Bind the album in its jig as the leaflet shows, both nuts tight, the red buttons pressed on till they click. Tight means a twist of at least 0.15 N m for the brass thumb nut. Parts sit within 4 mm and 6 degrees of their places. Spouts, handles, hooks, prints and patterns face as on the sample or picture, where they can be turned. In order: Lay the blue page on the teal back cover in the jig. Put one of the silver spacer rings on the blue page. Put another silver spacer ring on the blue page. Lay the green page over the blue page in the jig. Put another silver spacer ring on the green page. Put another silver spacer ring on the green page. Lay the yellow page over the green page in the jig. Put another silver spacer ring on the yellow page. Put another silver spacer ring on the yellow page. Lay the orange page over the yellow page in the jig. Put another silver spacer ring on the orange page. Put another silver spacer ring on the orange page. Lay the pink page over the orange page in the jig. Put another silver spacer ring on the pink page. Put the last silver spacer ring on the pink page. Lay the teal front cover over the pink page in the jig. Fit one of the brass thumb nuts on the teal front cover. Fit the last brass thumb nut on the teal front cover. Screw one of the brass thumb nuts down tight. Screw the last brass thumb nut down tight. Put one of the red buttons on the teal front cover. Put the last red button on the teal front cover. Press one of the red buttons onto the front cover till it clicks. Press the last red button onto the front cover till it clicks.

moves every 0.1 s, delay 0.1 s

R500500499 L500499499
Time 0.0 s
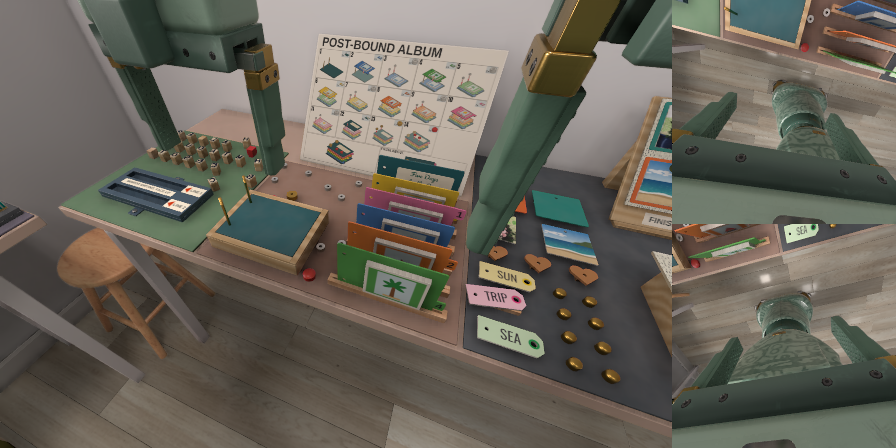C545 R531528270500600500592500462110e596496248 L472538311500600500592500462110e405510312 E521545

R500498499 L500498499
R499494499e499494497 L500495499e499494497
R499490498e498489494 L499490499e498489495
R499486498e498484492 L499485498e498484494
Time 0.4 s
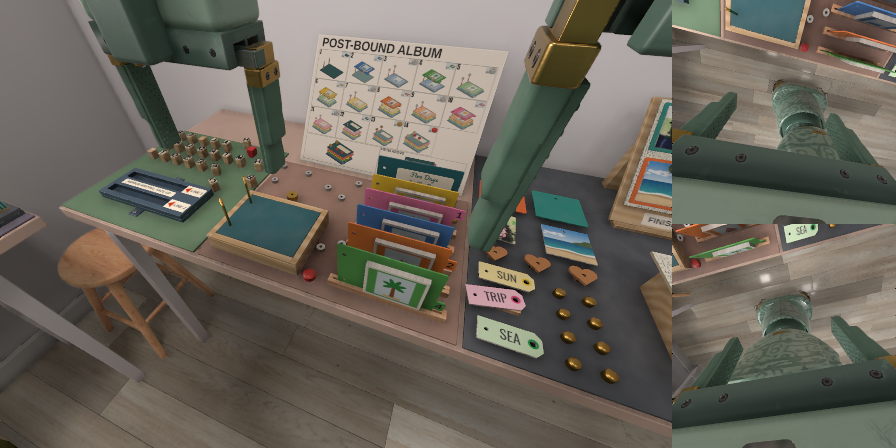C545 R531528270500600500592500461110e596496248 L472537312500600500592500462110e405510312 E521545

R500483498501500500500e498481491 L499482498501500500500e498480493
R500479498e497478490 L500479498e498476491
R499476498e496476489 L500476498e499475491
R500474499e495475489 L500474499e500474491
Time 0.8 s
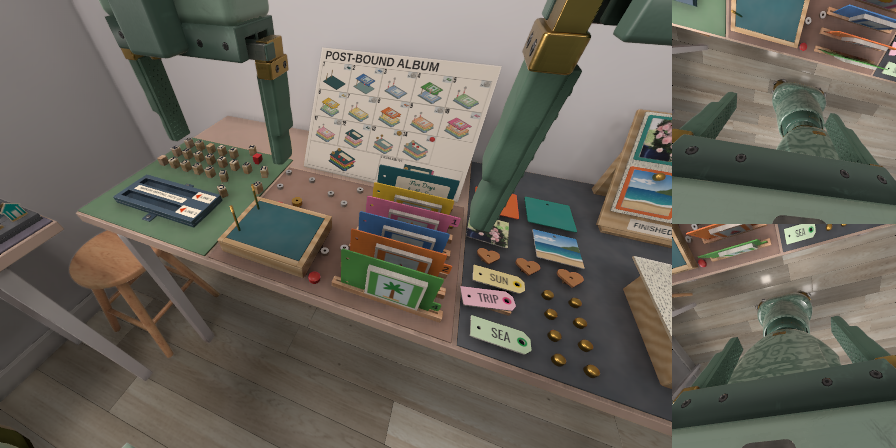C545 R532528274500600501592500461110e597496248 L474537315500600501592500462110e406510313 E521545

R500477500e496477491 L499477500e499476492
R500478500e496477491 L499478500e499477492
R500480499e496478492 L500480499e499478493
R500480499e497479493 L500480499e500478493
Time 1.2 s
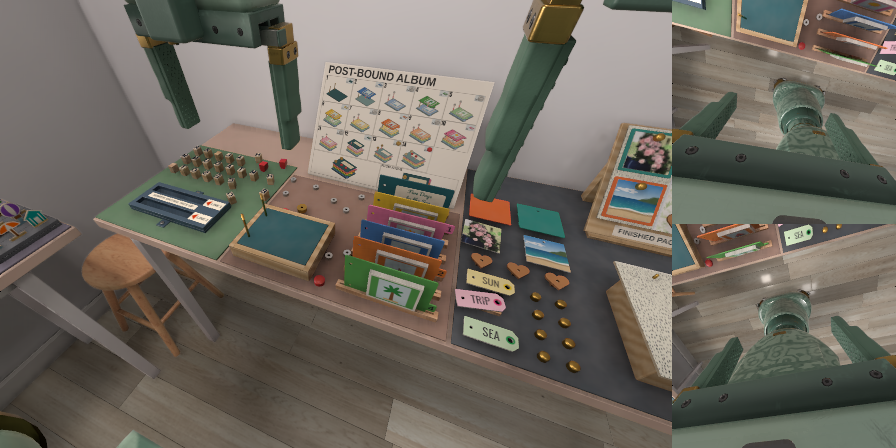C545 R534527278500600501592500461110e597494248 L475536320500600501592500462110e407508314 E521545

R500479500e496478493 L500479500e500477493
R500479500e496477492 L500478500e500477493
R500480499e496478493 L500480499e500478494
R500479499e496478493 L500479499e500478494
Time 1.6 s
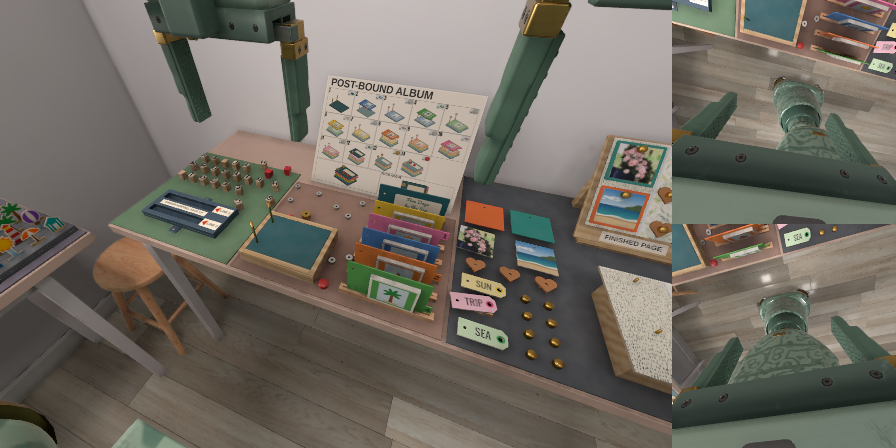C545 R536527282500600501592500462110e597494249 L477536324500600501592500462110e409507315 E521545

R500479500e496479494 L500479500e500478494
R500480500e496479495 L500480500e499478494
R500480500e496478494 L500480500e500477494
R500480500e496478494 L500480500e500478494
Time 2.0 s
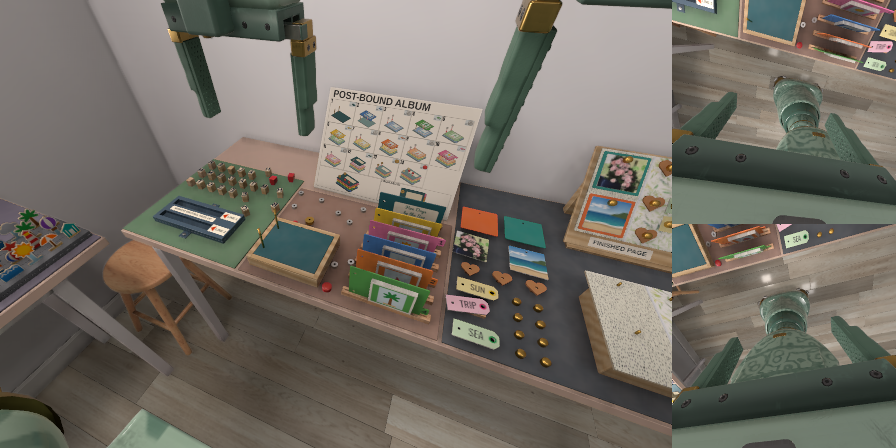C545 R537527286500600501592500461110e597494250 L479537327500600501592500462110e411507316 E521545

R500480499e497480495 L500480499e500479495
R500479499e497479495 L500479499e500478495
R500479500e496478495 L500479500e500477495
R500479500e496478495 L500479500e500477495
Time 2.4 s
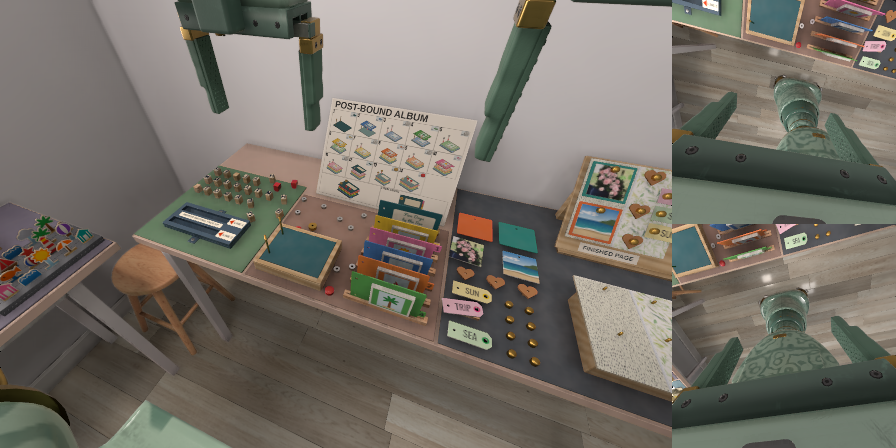C545 R539528289500600501592500461110e597494250 L480537331500600501592500462110e412506317 E521545

R500479500e496478495 L500479500e500478495
R500480500e497479495 L500480500e500478495
R500481500e497480496 L500481500e500479496
R500481500e497480497 L500481500e500480496
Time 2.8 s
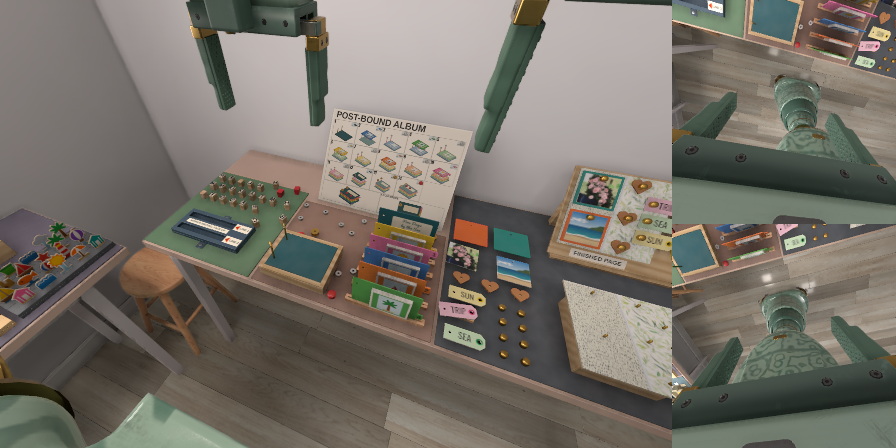C545 R540528292500600501592500461110e597493251 L481537334500600501592500462110e414505317 E521545

R500481500e497480497 L500481500e500479496
R500480500e497479497 L500480500e500479496
R500480499e497479497 L500480500e501478496
R500481499e498479497 L500481500e501479496
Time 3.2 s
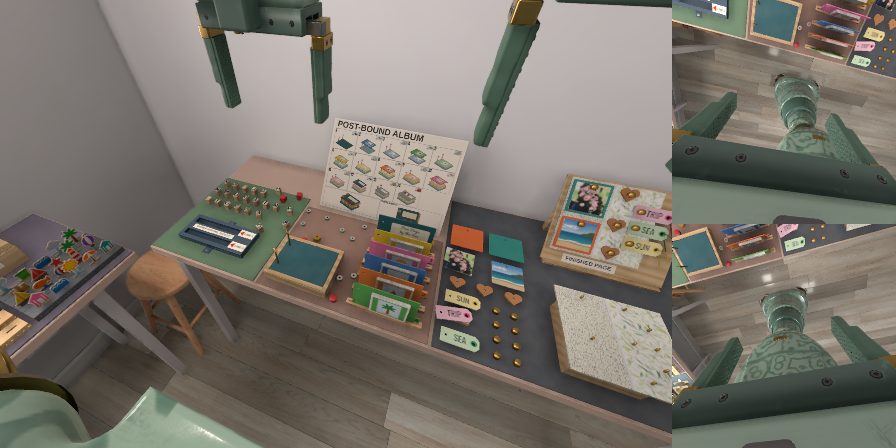C545 R541528295500600501592500461110e596493252 L482538336500600501592500462110e415505318 E521545

R500483500e498480498 L500482500e500480497
R500486500499500500500e499482499 L500486500499500500500e500482498
R501490500e500488499 L500491500e500487499
R501495501e500494499 L500496500e500494499
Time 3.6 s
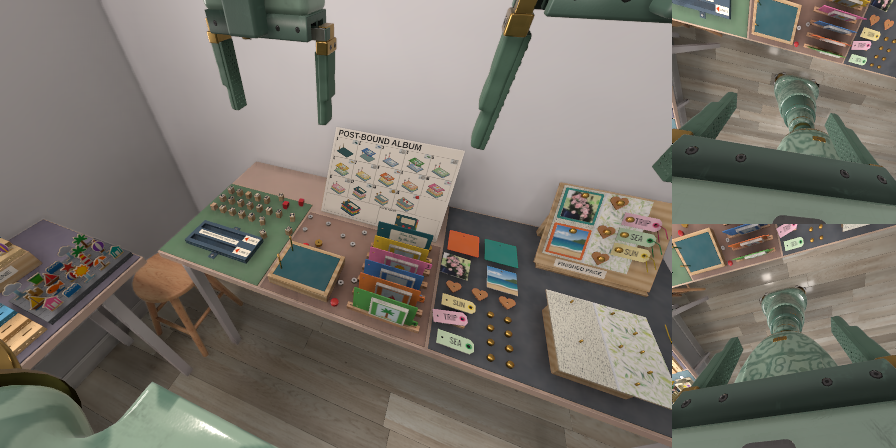C545 R542530297500600500592500461110e597494253 L483539339500600500592500462110e416505319 E521545

hold
hold
hold
L500498499
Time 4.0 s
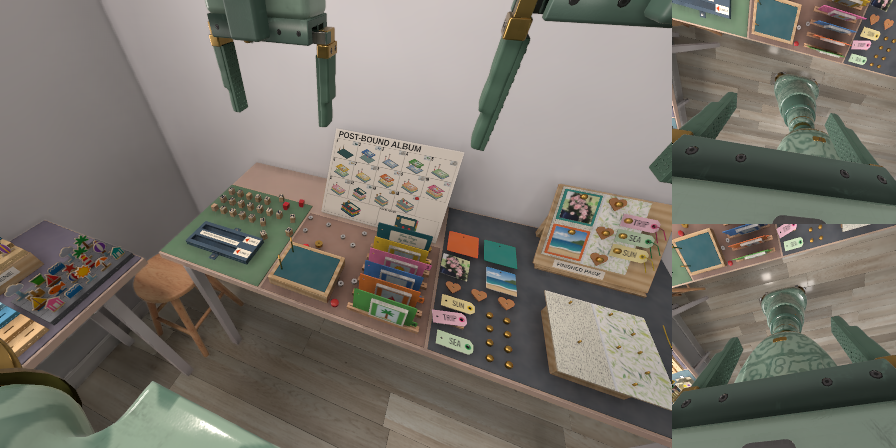C545 R542530297500600500592500461110e597493253 L483540339500600500592500462110e416504319 E521545

hold
hold
R498501499500500502500
R494502499499500504500
R491504500498500507500
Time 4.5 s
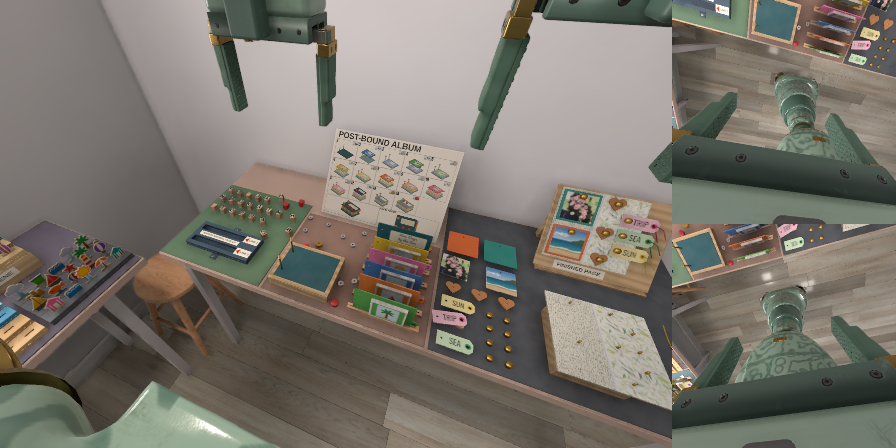C545 R542531297499600500592501461110e597493253 L483540339500600500592500462110e416504319 E521545

R487506500497500510500e505509505
R484507499496500513500e507511505
R480506498494501517500e509517508
R476505498493502520500e510521509
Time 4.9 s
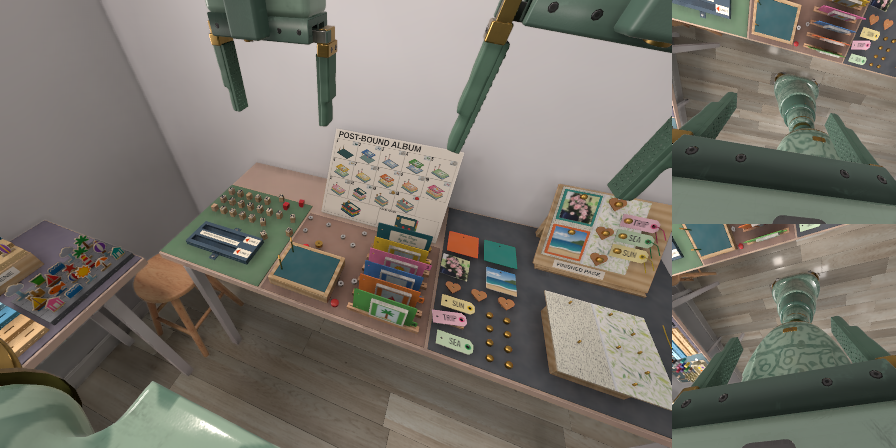C545 R536533297485599496591513461110e599497255 L483540339500600500592500462110e416504319 E521545

R473502498491504523500e511524509
R471498498489506526500e513529509
R470492499487508529500e514533509
R471486500483511532500e514537508
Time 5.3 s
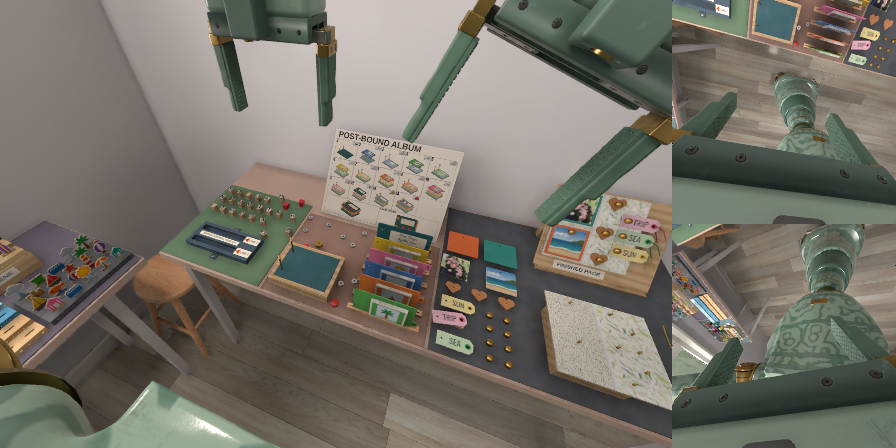C545 R523534297447584485578540451110e605511261 L483540339500600500592500462110e416504319 E521545

R474478504479513535500e515540505
R479470510476516537500e513543505
R488464518471518538500e514545501
R500461526466520538500
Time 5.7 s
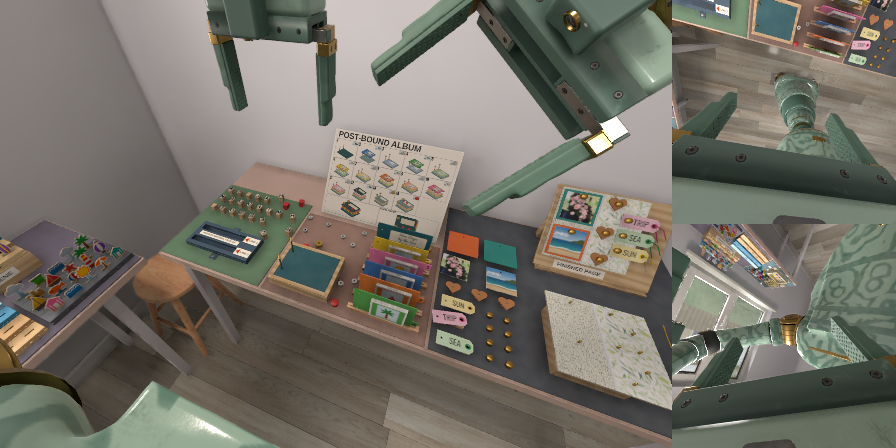C545 R514525299414547480545552428110e609524262 L483540339500600500592500462110e416504319 E521545

R515462537461521539500
R530468548457521540500
R545480559452521541500
R560497566448520541500
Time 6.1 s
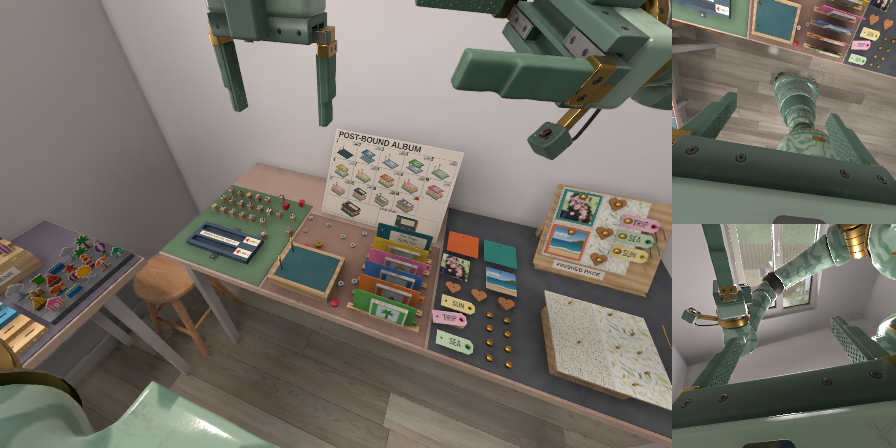C545 R520510315401484502496514401110e614545260 L483540339500600500592500462110e416504319 E521545

R572519569445519541500
R579544567442518542500
R582571559440517542500
R578593546440515541500
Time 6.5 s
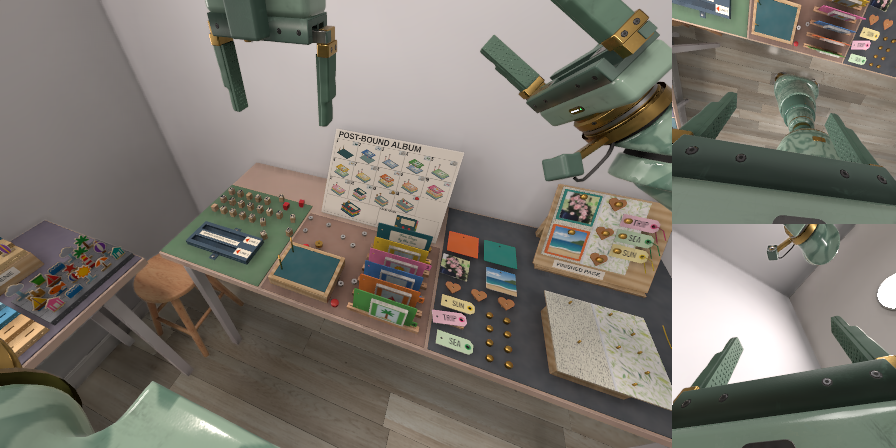C545 R550517343432452556488432427110e617566250 L483540339500600500592500462110e416504319 E521545

R563604531444514538500
R542600519449512530500e493530481
R524588511455510520500e489524492
R512575504461508512500e489518499
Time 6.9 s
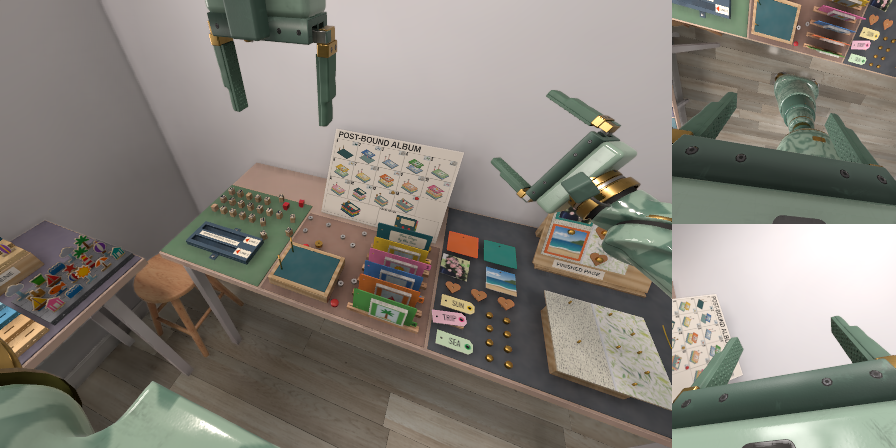C545 R577559358467488594530405499110e616580239 L483540339500600500592500462110e416504319 E521545

R513566498466507507500e490514501
R517561490468506504500e491512500
R518556483469505502500e492510499
R517552477470504502500e493509499
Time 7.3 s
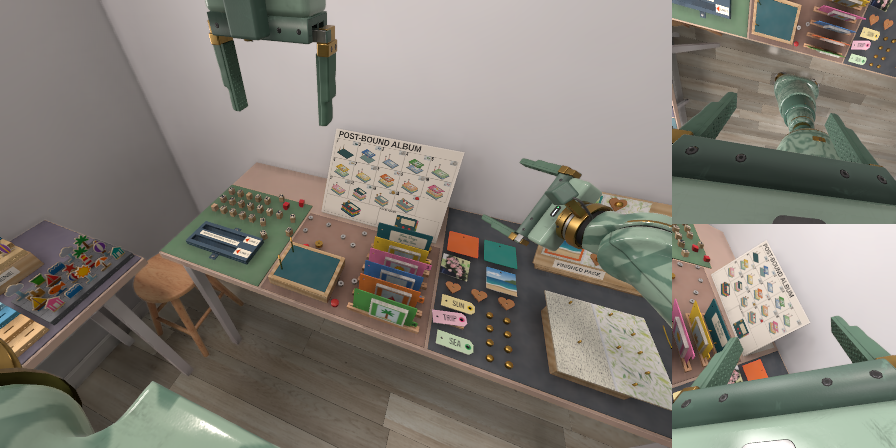C545 R584589357475534591546422542110e612587238 L483540339500600500592500462110e416504319 E521545

R514548472471502502500e494509499
R512543468473500501500e494508498
R510538466476499501500e495507498
R508533466477498501500e495507498
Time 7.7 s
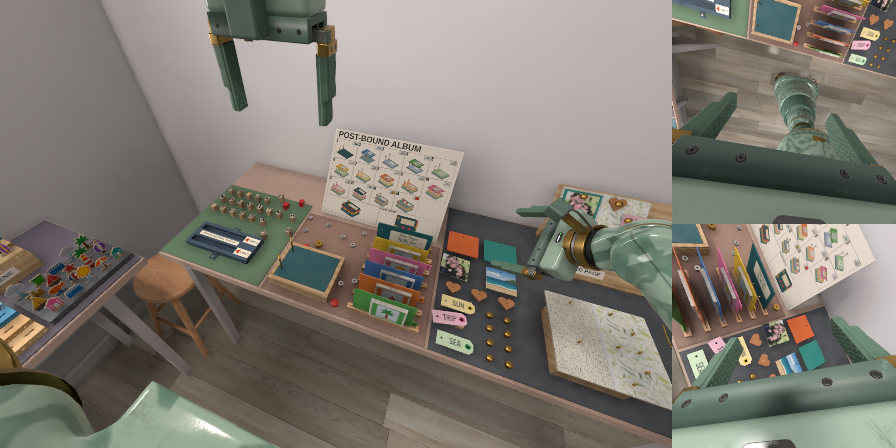C545 R590612344475571566551451571110e609592236 L483540339500600500592500462110e416504319 E521545

R506528466479497501500e495507499
R506524467481496501500e495506498
R506520469483496501500e495505498
R505517471485495500500e495505499
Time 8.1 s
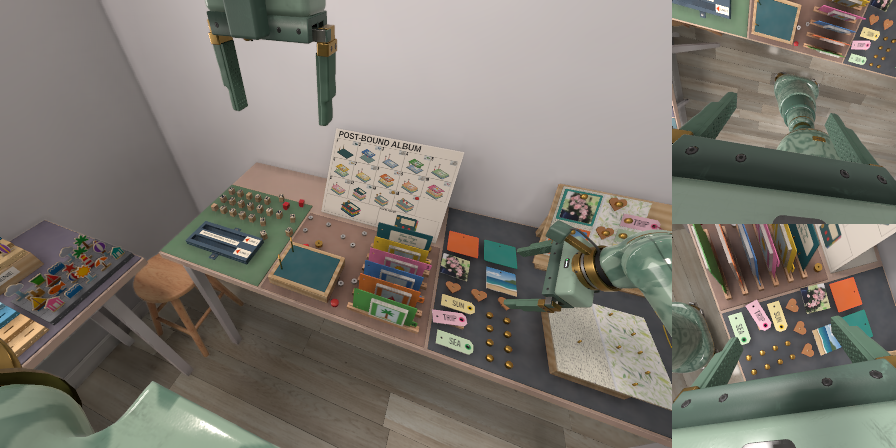C545 R593624329470586541548476584110e607595236 L483540339500600500592500462110e416504319 E521545

R504514474488495500500e496504499
R504511477490496500500e497504498
R504509480491496500500e497503499
R504507484492496500500e498502500
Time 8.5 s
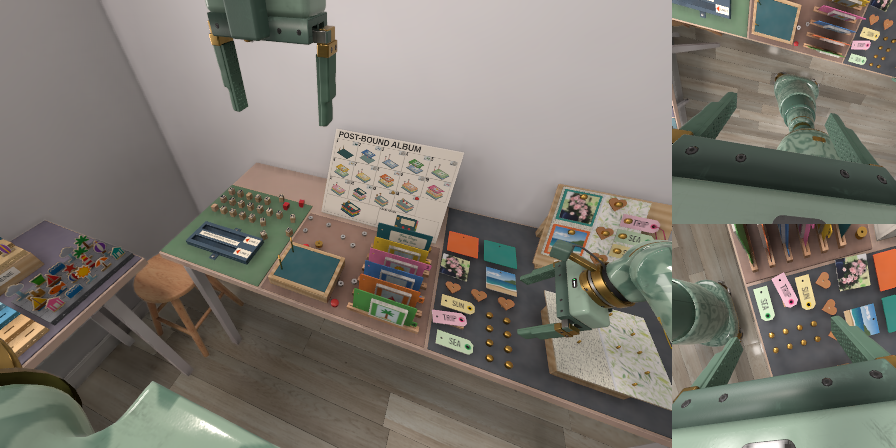C545 R594630318467591524543492590110e605597235 L483540339500600500592500462110e416504319 E521545

R503505487494497500500e498502500
R502504490496498500500e499502499
R501502493e499501499
R501501496499499500500
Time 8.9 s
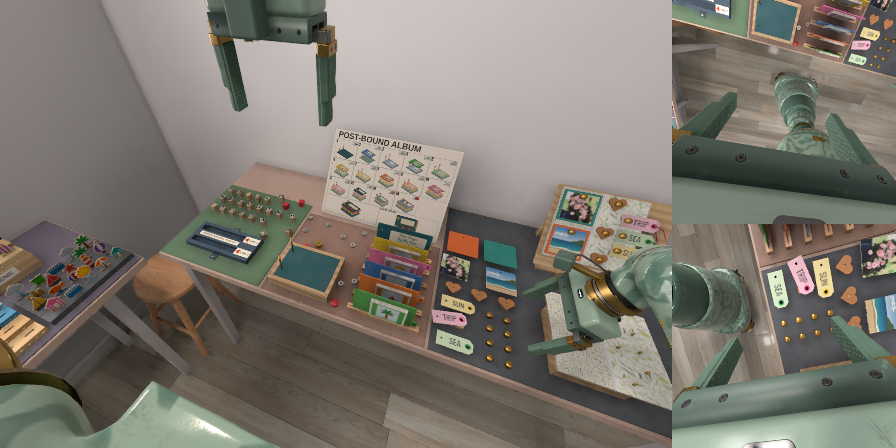C545 R595632313465592516539499592110e604598234 L483540339500600500592500462110e416504319 E521545

hold
hold
hold
L500500499
L502502498500499499500
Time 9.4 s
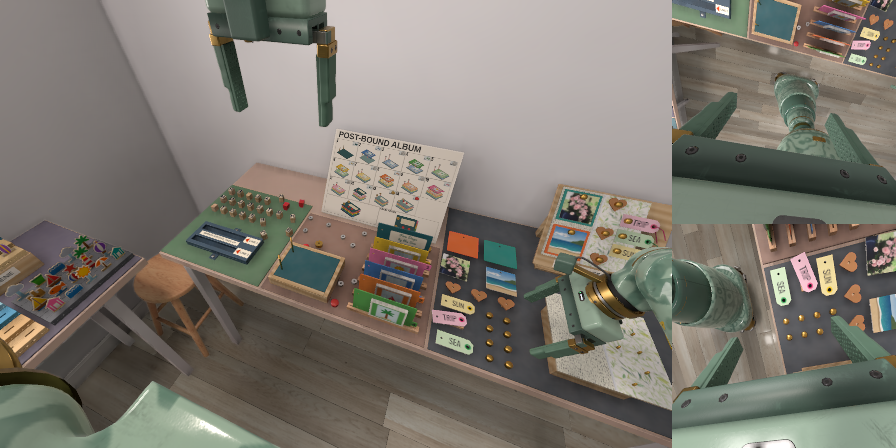C545 R595633312465593515538500592110e604598234 L483540339500600500592500462110e416504319 E521545

L506505497498499498500
L509509496497498497500
L513512494496497495500e502507505
L516514491494496494500e502508505
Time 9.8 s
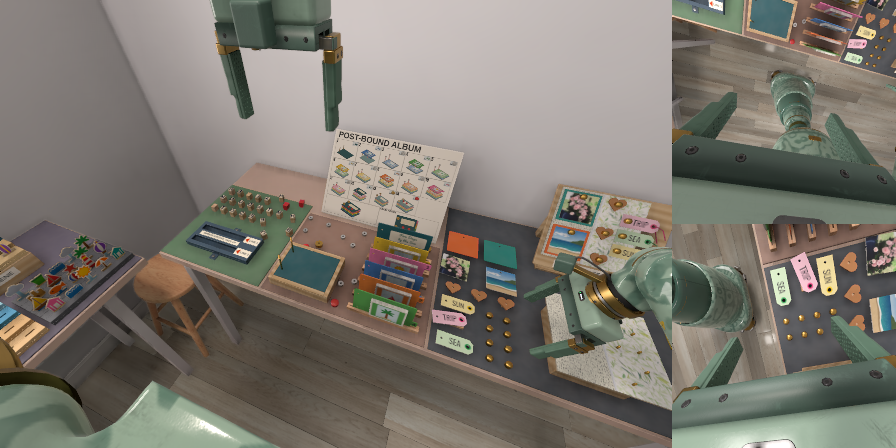C545 R595633312465593515538500592110e604598234 L486542338503600498593497464110e417506320 E521545

L519516488492495493500e503513508
L523518486490493492500e503516509
L526520482488491490500e503519510
L529519477485489489500e502521510
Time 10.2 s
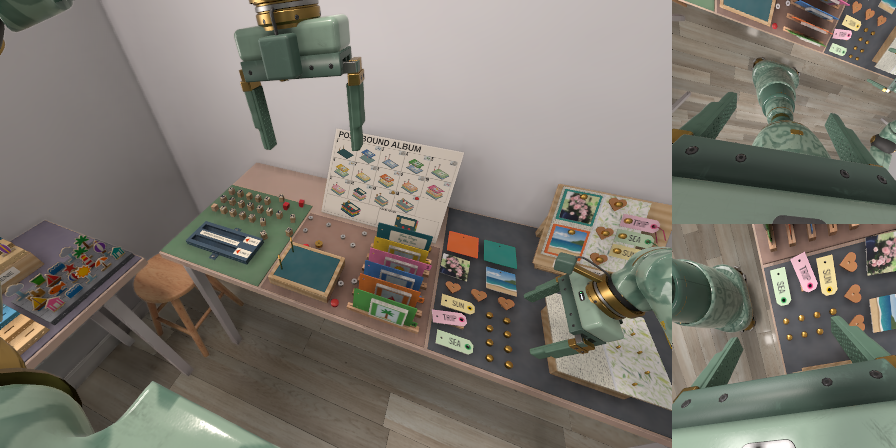C545 R595633312465593515538500592110e604598234 L494549333513598487595484472110e418510323 E521545

L531517474481487489500e502523510
L533514470478485489500e502526510
L534510467474482490500e501528509
L534506465469480491500
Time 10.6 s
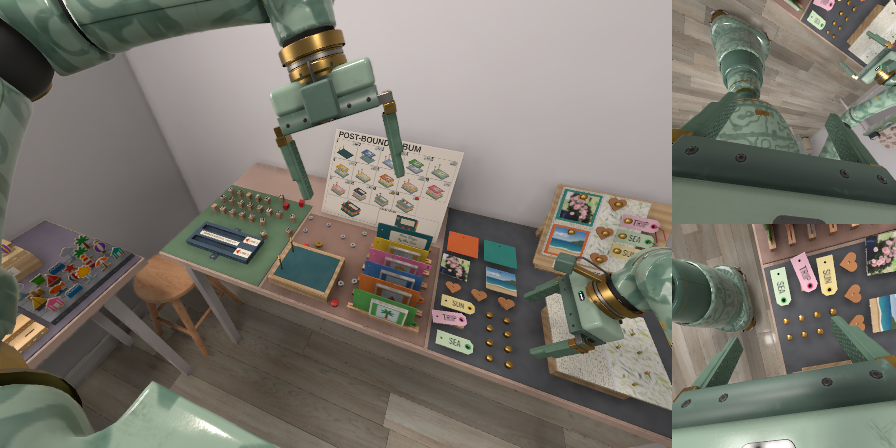C545 R595633312465593515538500592110e604598234 L507557322532588465594465498110e419520328 E521545

L534500465465477492500
L533493467460476494500
L532487472455475497500
L529482478451474500500
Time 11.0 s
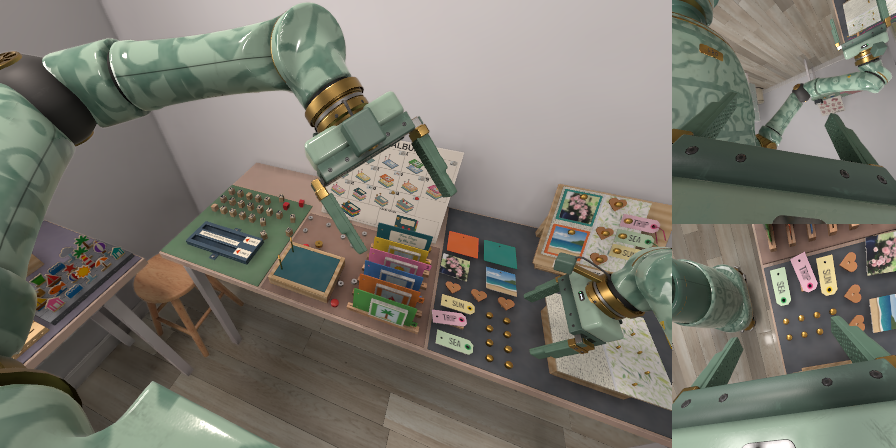C545 R595633312465593515538500592110e604598234 L522557306555559441583469545110e420535331 E521545

L526479487446474503500
L523479496441475506500
L519481507438477508500e495543493
L517486518436478509500e494544490
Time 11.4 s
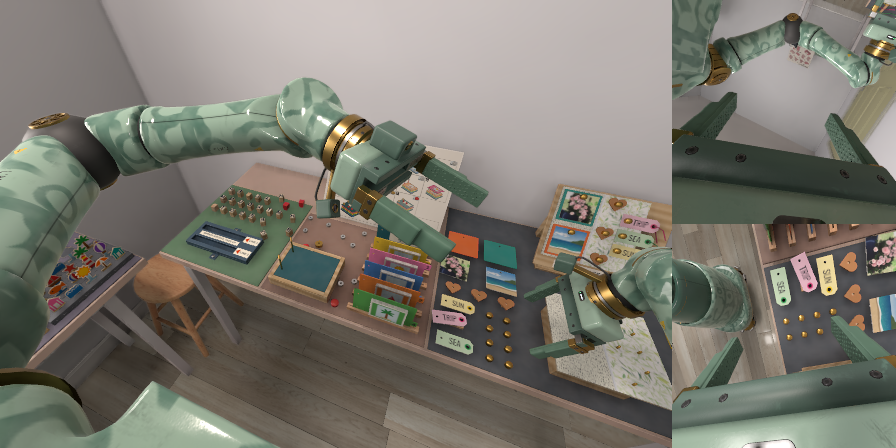C545 R595633312465593515538500592110e604598234 L533549300577513437558526577110e419550331 E521545

L516494530440477507500
L515504538450476505500
L512516542458475505500
L508528543461475508500
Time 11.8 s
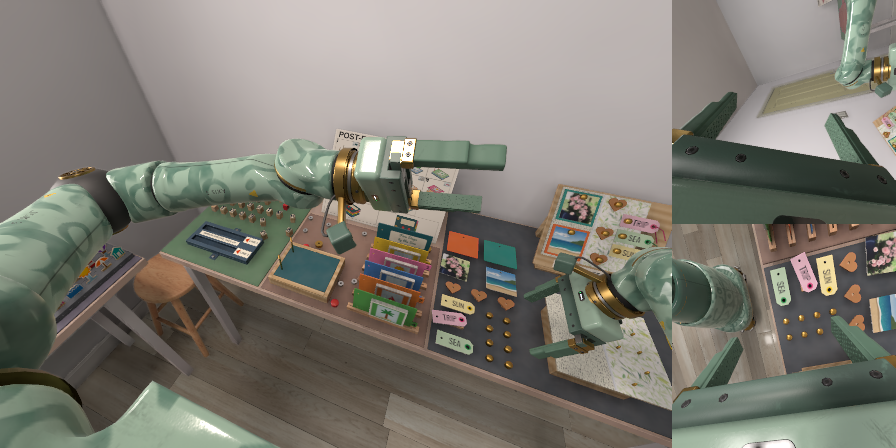C545 R595633312465593515538500592110e604598234 L541546312594482470530587540110e417566327 E521545

L503540539463475511500e499526488
L497551533464476513500e499527487
L492560525465479515500e498526486
L487564517467480517500e498524485
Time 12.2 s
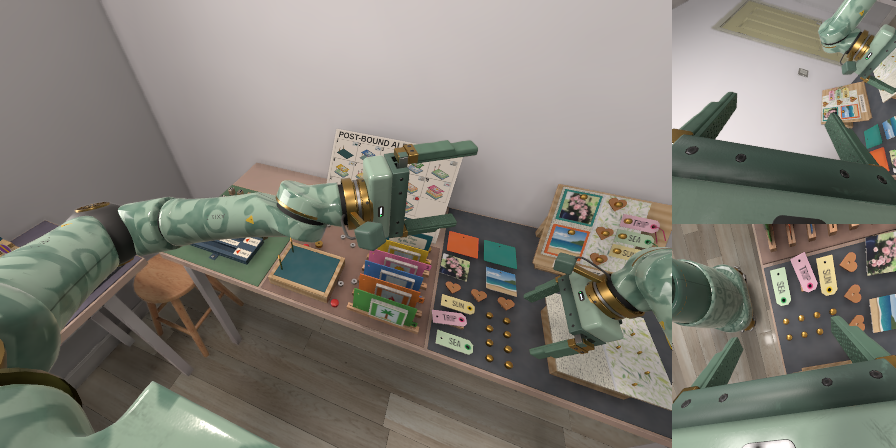C545 R595633312465593515538500592110e604598234 L543562329599493513508599493110e417577322 E521545

L482567507469482519500e498522485
L478568497471484520500e498520485
L474565489473487520500e498518485
L472560482476489520500e498517485
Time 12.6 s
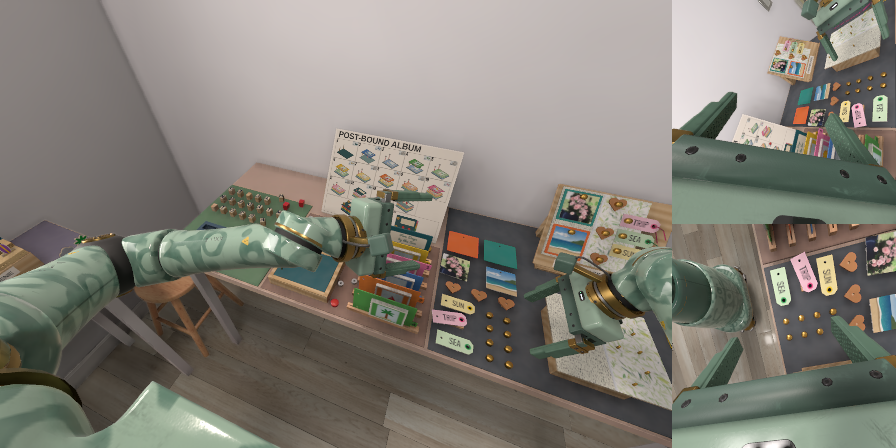C545 R595633312465593515538500592110e604598234 L536591333589531533490584447110e416587315 E521545

L470554477478491521500e499515486
L470548474480493520500e499514486
L470542472483495519500e499512487
L471536472485496518500e499511488
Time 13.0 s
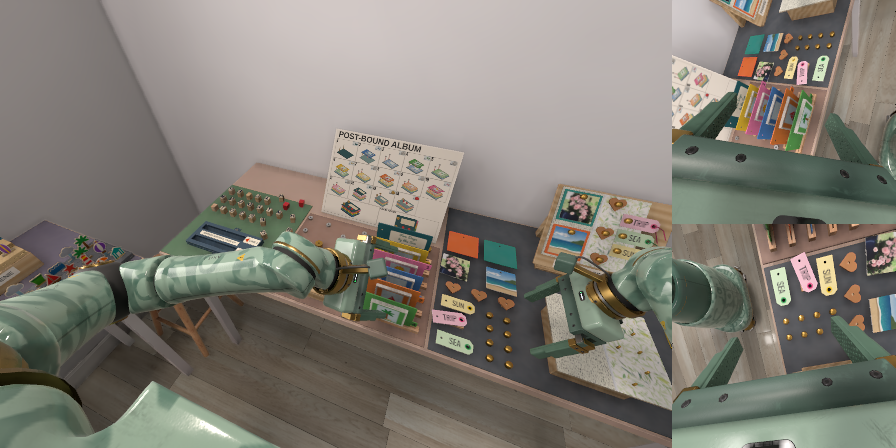C545 R595633312465593515538500592110e604598234 L523615324570566528477557421110e414594308 E521545

L472529473487497516500e499510488
L474524474489499515500e498509489
L477519477491500513500e499507491
L480515480493500511500e499506492
